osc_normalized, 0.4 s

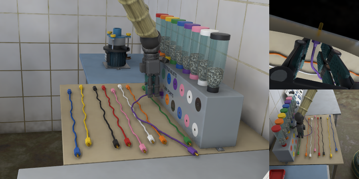R 802 -567 56, 8 -6 -99, -59 -81 0, 27. Base. Camera -252 -1354 503, 72 61 -32, 66 -75 5

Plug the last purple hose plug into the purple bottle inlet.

[-0.014, 0.010, 0.028, 0.000, 0.000, 0.000, 0.47, 0.000, 0.000, 0.000]
